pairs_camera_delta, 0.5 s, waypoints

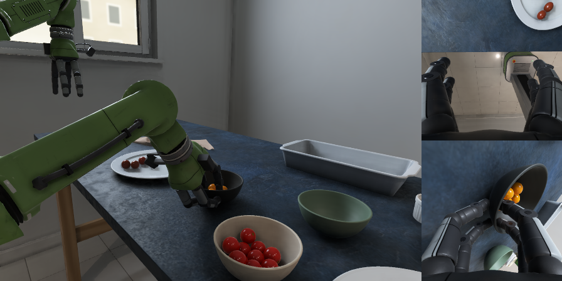R -3 120 553, 36 66 66, 26 -75 61, 1, tips 18 -9 147, 18 8 147, -18 14 147, -18 -4 146. L -438 -150 783, -3 98 22, 65 18 -74, 126, tips 18 74 147, 18 -74 147, -18 -74 147, -18 74 147. Camera 1189, 3 -97 -24

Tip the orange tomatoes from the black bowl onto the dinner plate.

R: position x=+1 y=-19 z=-5 grip=-1 thumb thumb_x=+0 thumb_y=+19 thumb_z=-10 index index_x=+0 index_y=-24 index_z=-15 middle middle_x=+0 middle_y=-25 middle_z=-12 ring ring_x=+0 ring_y=+22 ring_z=-14 | L: position x=+0 y=+0 z=+0
